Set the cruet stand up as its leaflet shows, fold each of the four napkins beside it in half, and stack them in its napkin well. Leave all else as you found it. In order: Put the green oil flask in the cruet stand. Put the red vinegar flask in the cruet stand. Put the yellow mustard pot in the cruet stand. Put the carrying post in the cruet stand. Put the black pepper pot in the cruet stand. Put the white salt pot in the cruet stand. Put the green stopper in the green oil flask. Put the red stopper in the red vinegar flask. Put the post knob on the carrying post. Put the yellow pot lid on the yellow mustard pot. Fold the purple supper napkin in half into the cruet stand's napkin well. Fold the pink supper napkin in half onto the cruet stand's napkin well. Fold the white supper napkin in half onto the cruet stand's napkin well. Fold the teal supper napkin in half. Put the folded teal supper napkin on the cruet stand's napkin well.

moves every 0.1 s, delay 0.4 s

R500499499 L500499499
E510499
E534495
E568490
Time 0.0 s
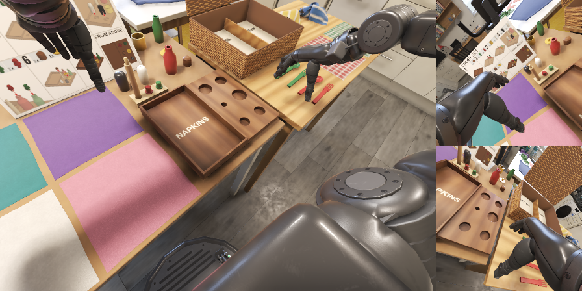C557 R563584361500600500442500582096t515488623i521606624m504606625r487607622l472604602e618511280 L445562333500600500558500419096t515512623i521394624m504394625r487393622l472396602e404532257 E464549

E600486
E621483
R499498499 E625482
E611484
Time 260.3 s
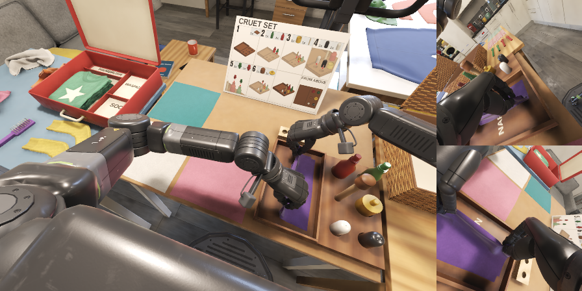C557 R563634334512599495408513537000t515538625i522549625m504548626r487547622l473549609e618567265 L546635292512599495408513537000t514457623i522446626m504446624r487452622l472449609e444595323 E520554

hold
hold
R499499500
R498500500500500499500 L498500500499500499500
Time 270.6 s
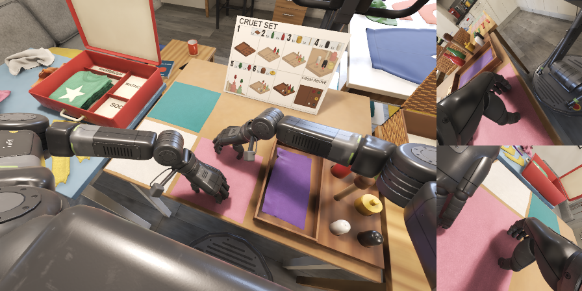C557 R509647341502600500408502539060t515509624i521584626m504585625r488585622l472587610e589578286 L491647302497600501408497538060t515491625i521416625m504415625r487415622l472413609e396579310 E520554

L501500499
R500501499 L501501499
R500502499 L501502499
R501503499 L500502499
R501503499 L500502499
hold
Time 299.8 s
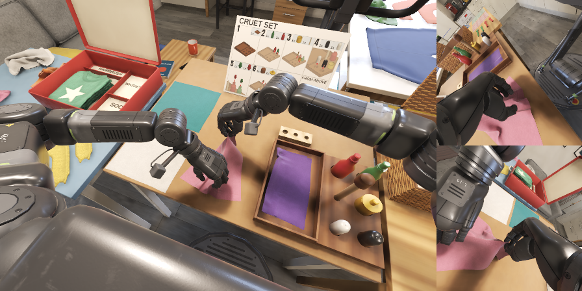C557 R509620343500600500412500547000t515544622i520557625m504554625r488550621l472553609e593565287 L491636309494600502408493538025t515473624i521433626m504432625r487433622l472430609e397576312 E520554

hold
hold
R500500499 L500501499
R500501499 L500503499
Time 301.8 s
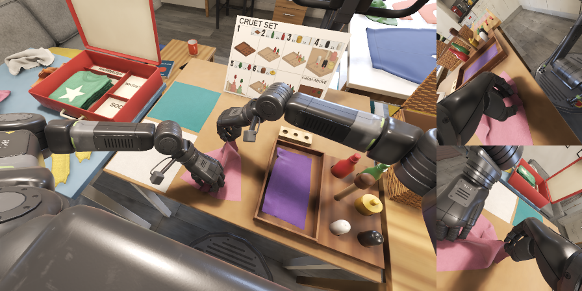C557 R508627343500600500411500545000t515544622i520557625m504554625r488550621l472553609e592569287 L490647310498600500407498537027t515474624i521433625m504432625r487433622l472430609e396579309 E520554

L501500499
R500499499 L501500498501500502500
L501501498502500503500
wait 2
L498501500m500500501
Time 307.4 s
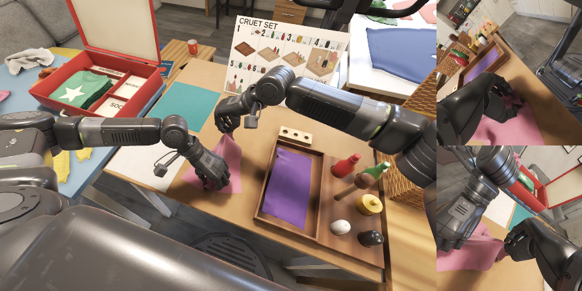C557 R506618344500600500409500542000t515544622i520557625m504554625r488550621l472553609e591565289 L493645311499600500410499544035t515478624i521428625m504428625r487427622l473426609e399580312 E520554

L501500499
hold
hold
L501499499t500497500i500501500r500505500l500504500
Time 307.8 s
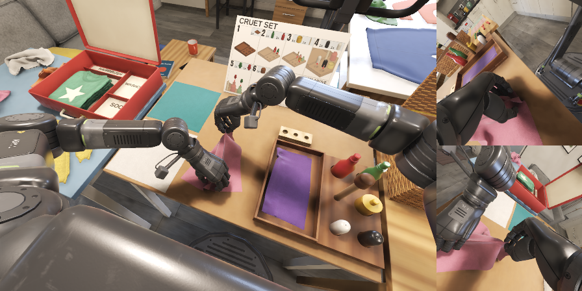C557 R506618344500600500409500542000t515544622i520557625m504554625r488550621l472553609e591565289 L493647311499600500410499544035t515478624i521428625m504428625r487427622l473425609e399581311 E520554

L502499500t501490498i500505499m500502499r500506500l500506500
L502499501t501483496i500509498m500505499
L502498502t501482495i500510498m500506499
L502498502t501487497r500502500l500502500
L502499501t501492498i500505499m500504499r500503500l500503500
L502499501t500495499i500504499m500504499r500504500l500504500
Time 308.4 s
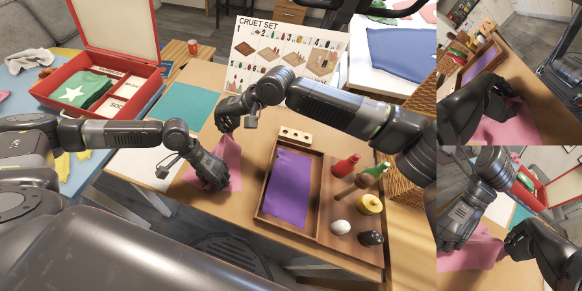C557 R506618344500600500409500542000t515544622i520557625m504554625r488550621l472553609e591565289 L493647312499600500410499544028t515473623i521431625m504429625r487432622l473430610e400581312 E520554

Li500504500m500504500r500504500l500504500
Lt500497500m500504500r500504500l500503500
Lt500497499i499503500l500503500
Lt500495499i499504499m500503500r500503499l500503500
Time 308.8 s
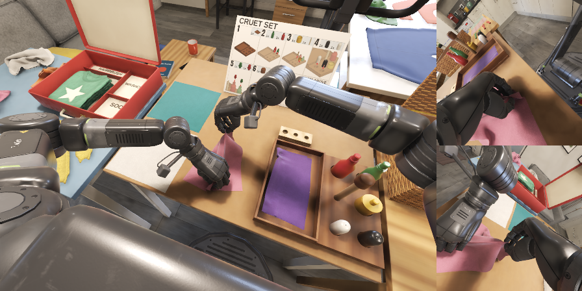C557 R506618344500600500409500542000t515544622i520557625m504554625r488550621l472553609e591565289 L494647312499600500410499544006t517457620i521439623m504434624r487434622l473432610e400582312 E520554

Li500505499m500503500r500503500l500503500
L500499499500501500500
Lt501494498i500507498m500503499r500503500l500503500
L501499500t501493498m500503499
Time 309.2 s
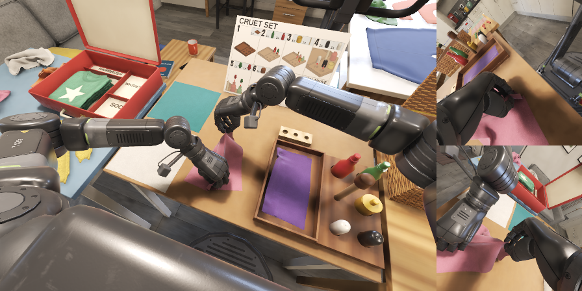C557 R506618344500600500409500542000t515544622i520557625m504554625r488550621l472553609e591565289 L494647313499600500410499544000t516456620i521442624m504439624r487439622l473437610e401582312 E520554

Li499507498m500503499
L501499499r500501500
Lt501492497i500509497m500503499r500501500l500501500
Li500509497m500503499r500502500
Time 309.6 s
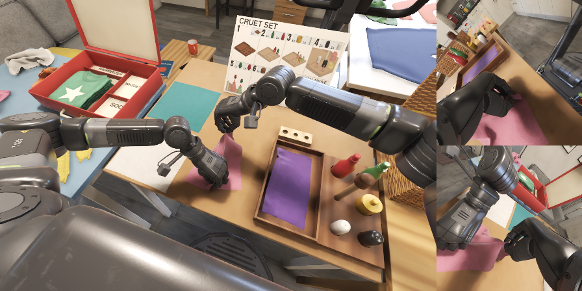C557 R506618344500600500409500542000t515544622i520557625m504554625r488550621l472553609e591565289 L494647313499600500411499545000t516456620i521442624m504441624r487442622l472440610e401582312 E520554

Ll500502500
Lm500503499
Li499509497
Lt501491497
Lm500502500
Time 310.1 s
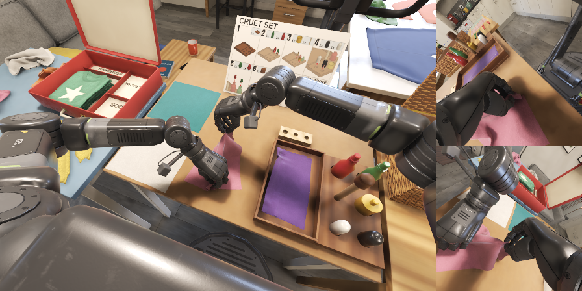C557 R506618344500600500409500542000t515544622i520557625m504554625r488550621l472553609e591565289 L494647313499600500411499545000t517455621i521441625m504443624r487445622l472442610e401582312 E520554

R501499500 L500497499i499510497r500501500
R502498502 L500493499500499500500t501491496m501503500l500501500
R503497504 L500487499t501490496
R504497505500499501500 L501483499500498499500i500511496r500501500l500502500
R505496506 L501479499500498499500m500503499r500501500
R506495506501499500500 L502476498500498500500
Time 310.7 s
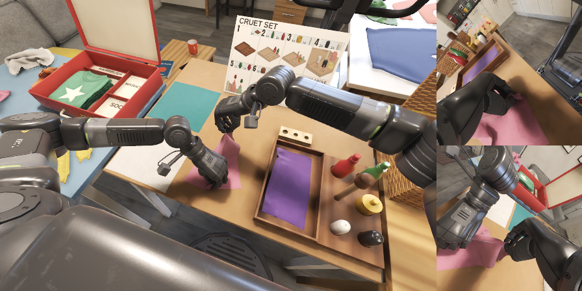C557 R507618345500600500409500542000t515544622i520557625m504554625r488550621l472553609e591565289 L494646313499600500411499545000t516455621i521441625m504444624r487446622l472444610e401582312 E520554

R506492505501499500500e500493502 L503475498500498500500t501489495r500501500
R506490503500499500500 L504474498i499512496e499489504
R507490503500499500500 L504475497500499500500e500489505
R507489503 L505475497500499500500
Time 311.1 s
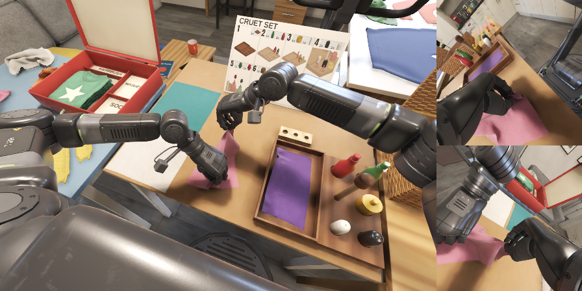C557 R508617347499600500409500541000t515544622i520557625m504554625r488550621l472553609e590566289 L494639313500600500409500542000t517455622i521442625m504446624r487447622l472446610e399579312 E520554

R508490502 L506475496500499500500m500502499
R507489501500499500500 L506474497500499500500r500501500
R507489501 L505475496500499500500l500501500
R507489502 L505474497500499500500
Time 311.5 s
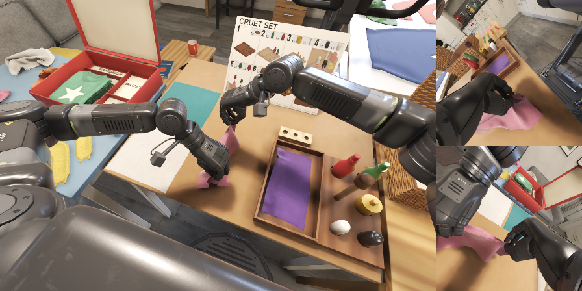C557 R511613349500600500408500539000t515544622i520557625m504554625r488550621l472553609e591563289 L496629312500600500409500541000t517455622i521442625m504446624r487448622l472446610e399575314 E520554

R507489502500499500500 L505475497500499500500
R507489501 L506475497500499500500
R507489501 L506475497500499500500
R506490501 L505478497
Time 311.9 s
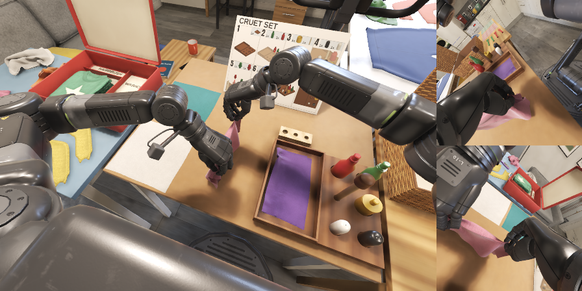C557 R513609351500600500408500539000t515544622i520557625m504554625r488550621l472553609e592561289 L498619311500600500408500539000t517455622i521442625m504446624r487449622l472446610e400572316 E520554

R505492501500499500500 L504481497500499500500
R504494501 L503485497
R503495500 L502489497
L502494498
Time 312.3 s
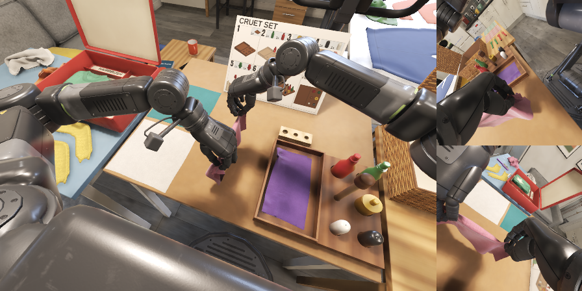C557 R516605352500600500407500538000t515544622i520557625m504554625r488550621l472553609e593560289 L500609311500600500407500538000t516455622i521442625m504446624r487449622l472447610e402569318 E520554

hold
hold
hold
R501499499
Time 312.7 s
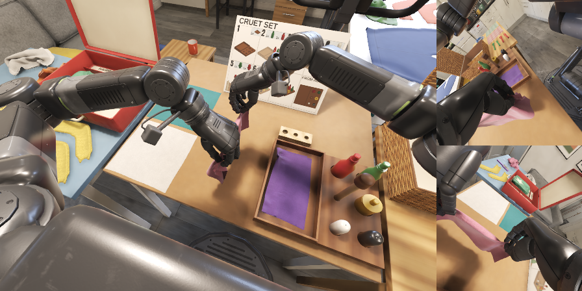C557 R517603352500600500407500537000t515544622i520557625m504554625r488550621l472553609e593559289 L501603310500600500407500537000t516455622i521442625m504446624r487449622l472447610e403568320 E520554

hold
hold
hold
hold
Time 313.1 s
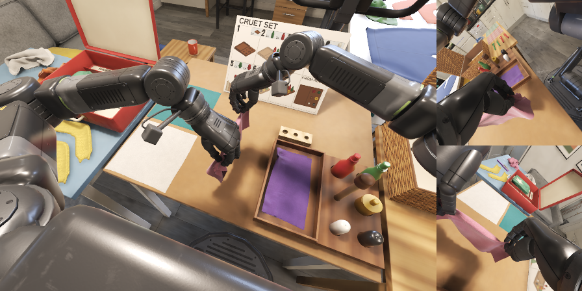C557 R517603352500600500407500537000t515544622i520557625m504554625r488550621l472553609e593559289 L501603310500600500407500537000t516455622i521442625m504446624r487449622l472447610e404567320 E520554

hold
hold
R506498497 L506498496
R513498494 L513498494
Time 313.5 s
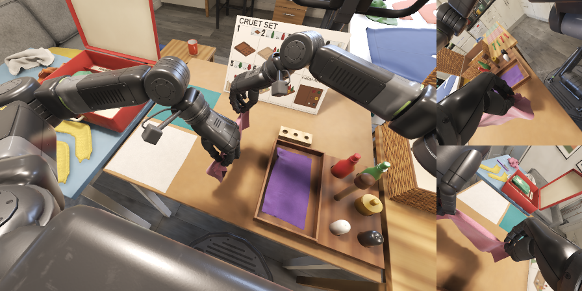C557 R517603352500600500407500537000t515544622i520557625m504554625r488550621l472553609e593559289 L501603310500600500407500537000t516455622i521442625m504446624r487449622l472447610e404567320 E520554

R521497491 L520497491
R525497489 L524496489t501488495
R528496488e522497485 L528496488e530501516
R530496487 L531496487
R532495487 L532496486500499500500
R532496486 L532496486
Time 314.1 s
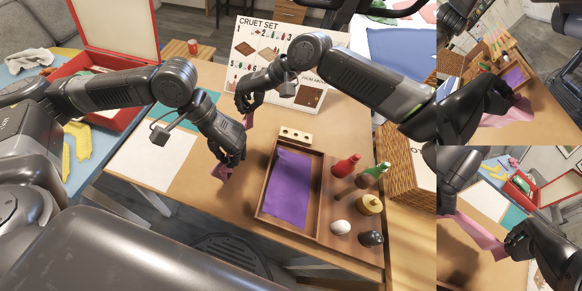C557 R522603350500600500407500537000t515544622i520557625m504554625r488550621l472553609e597559286 L505603308500600500407500537000t516455622i521442625m504446624r487449622l472447610e409569323 E520554

R532496486 L532496486
R532497486500500500500 L532496486
R532497487e520498479 L532497486
R531498487 L531498486
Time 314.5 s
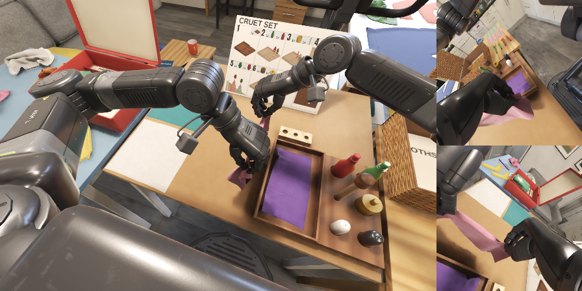C557 R534601346500600500407500537000t515544622i520557625m504554625r488550621l472553609e607558279 L517602303500600500407500537000t516455622i521442625m504446624r487449622l472447610e422569330 E520554

R531499486 L531499486
R531500486 L531500486
R532500487 L532500486
R531500487 L531500487
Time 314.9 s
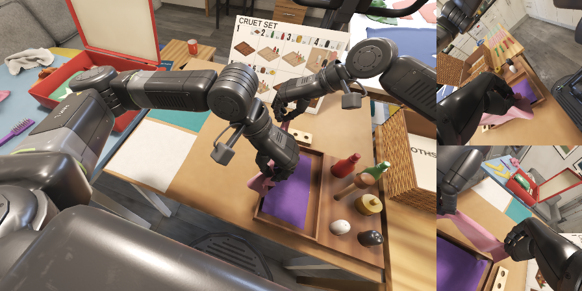C557 R547600340499600500407499537000t515544622i520557625m504554625r488550621l472553609e615559271 L531600298500600500407500536000t516455622i521442625m504446624r487449622l472447610e438570334 E520554

R531500487 L531500487
R531500487e512497479 L530500487
R531501487 L530500487
R529502487 L529502487
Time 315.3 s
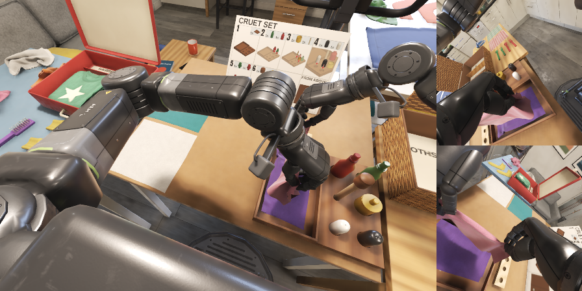C557 R561600335499600500407499537000t515544622i520557625m504554625r488550621l472553609e622559262 L544601293499600500407500536000t516455622i521442625m504446624r487449622l472447610e454571334 E520554

R525507489 L525507489
R520510492 L520511491
R515512494 L514512493
R509510495 L509510495
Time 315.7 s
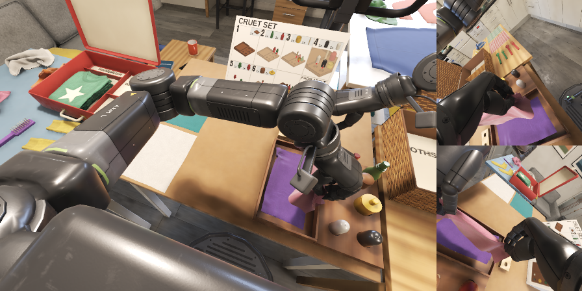C557 R574601330499600500407499537000t515544622i520557625m504554625r488550621l472553609e627559253 L557601288499600500407500536000t516455622i521442625m504446624r487449622l472447610e468571332 E520554

R504508497 L504508498
R501506499 L501506499
R499507500 L499506499
R498508499 L498508499
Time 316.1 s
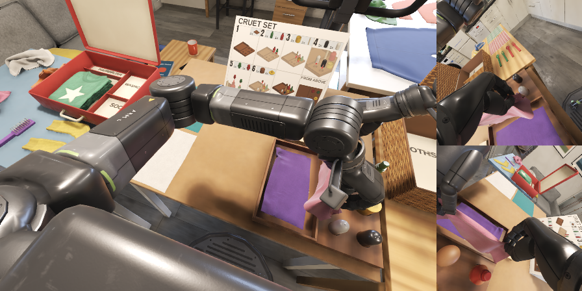C557 R583605326499600500407499537000t515544622i520557625m504554625r488550621l472553609e629561247 L567606284499600500407500536000t516455622i521442625m504446624r487449622l472447610e477573329 E520554

R498509500 L497510500
R497509501 L496510501e496502501
R494509502500500499500 L494509501500500499500
R492509502500500498500 L492508502
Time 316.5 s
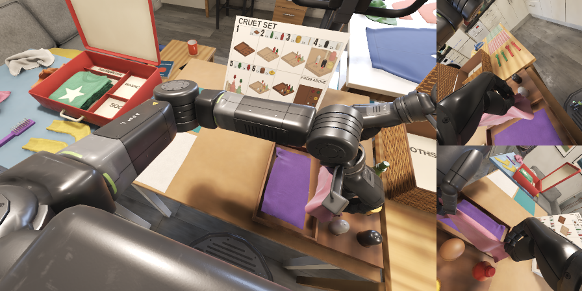C557 R585609326499600500407499537000t515544622i520557625m504554625r488550621l472553609e629562246 L568609283500600500407500536000t516455622i521442625m504446624r487449622l472447610e478575328 E520554

R490508502500500498500 L490508502500500498500
R489507503e497500507 L490507502
R489506503500500499500 L490507503499500498500
R490506503500500498500 L490507503
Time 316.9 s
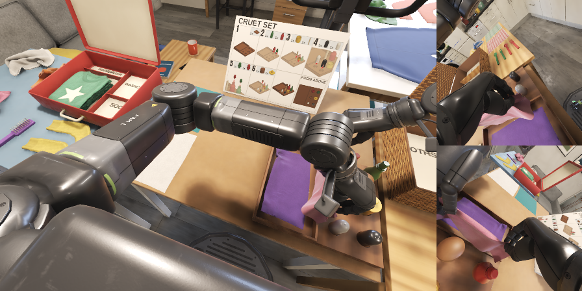C557 R584613326500600500407500537000t515544622i520557625m504554625r488550621l472553609e629564247 L567613284500600500407500536000t516455622i521442625m504446624r487449622l472447610e475576328 E520554

R491507503499500498500 L490507503499500499500
R491506503 L491506503500500499500
R493504502500500499500 L493504502500500499500
R495503501500500499500 L494503500
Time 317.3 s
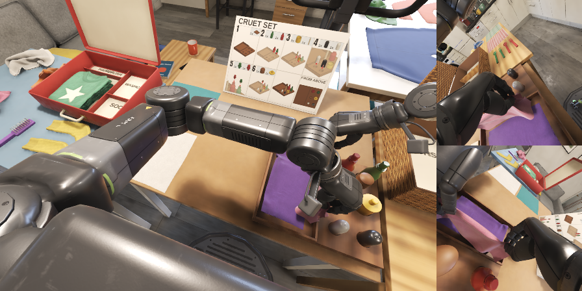C557 R580617327502600500407502537000t515544622i520557625m504554625r488550621l472553609e628565249 L564617285503600499407503536000t516455622i521442625m504446624r487449622l472447610e471579329 E520554

R497501500 L496501500500500499500
L498500500
hold
hold
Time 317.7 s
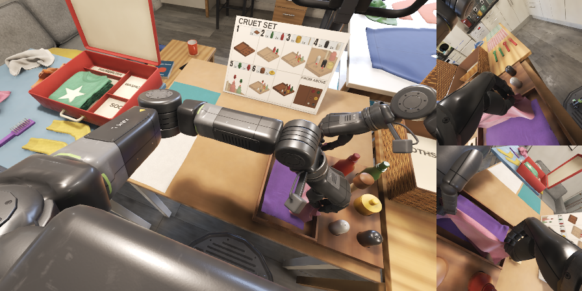C557 R577620328504600499407504537000t515544622i520557625m504554625r488550621l472553609e626566252 L561620286504600498407504536000t516455622i521442625m504446624r487449622l472447610e466581329 E520554

hold
hold
R498498500 L497499500
hold
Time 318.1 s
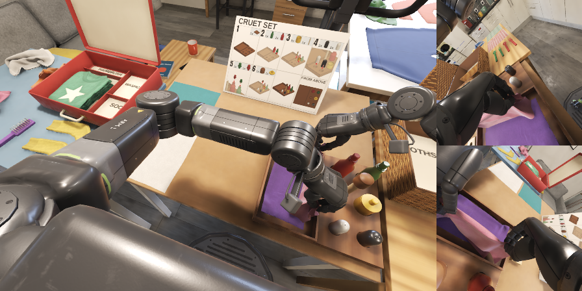C557 R577620329504600498407505537000t515544622i520557625m504554625r488550621l472553609e626566252 L560621287505600498407505536000t516455622i521442625m504446624r487449622l472447610e465582329 E520554

hold
hold
hold
hold
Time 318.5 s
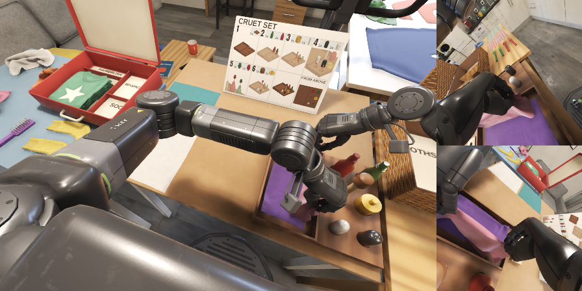C557 R577620329504600498407505537000t515544622i520557625m504554625r488550621l472553609e626566252 L560621287505600498407505536000t516455622i521442625m504446624r487449622l472447610e465582329 E520554

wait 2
R500498499 L501498498
R502497498 L503498497500500501500
R504495498 L506497496501500502500
R505494497500500501500 L508497496501500502500
R506495497 L510497495501500502500
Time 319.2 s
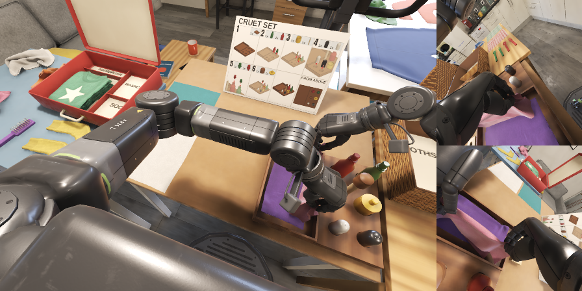C557 R577620329504600498407505537000t515544622i520557625m504554625r488550621l472553609e626566252 L560621287505600498407505536000t516455622i521442625m504446624r487449622l472447610e464582329 E520554

R506498497 L510498495501500502500
R501501499500500499500 L510499494
R495504501 L509502495500500501500
R491504502500500498500 L506504496
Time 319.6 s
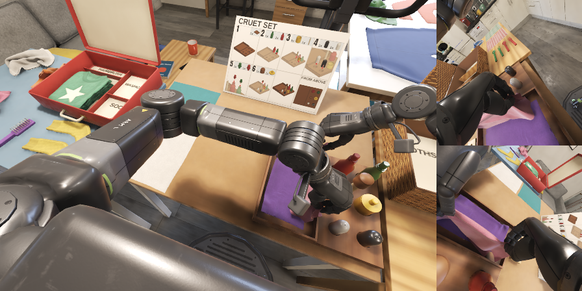C557 R578619328504600498407504537000t515544622i520557625m504554625r488550621l472553609e627565251 L562620286503600499407503537000t516455622i521442625m504446624r487449622l472447610e469581328 E520554

R490504503 L503506498500500499500
R490503503500500499500 L498507499500500498500
R490504503 L493507501500500498500
R490504504500500499500 L489505503499500498500
